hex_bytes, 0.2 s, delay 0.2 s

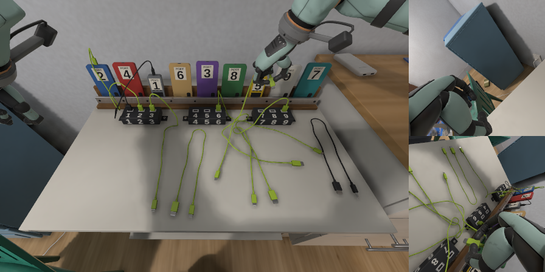R 168 241 372, 39 89 23, -92 38 7, 3, tips 14 28 90, 16 48 92, 6 38 53. L -325 219 204, 1 100 0, 100 -1 0, 15, tips 14 -20 90, 14 -59 92, 5 -37 62. Base. Head 0 33. Camera 432, 0 77 63, 100 0 0

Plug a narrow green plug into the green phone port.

7859077817757F8A9CFE8800800800800800800800800800800800800800800800D11800800800800800800800800800800800800800800
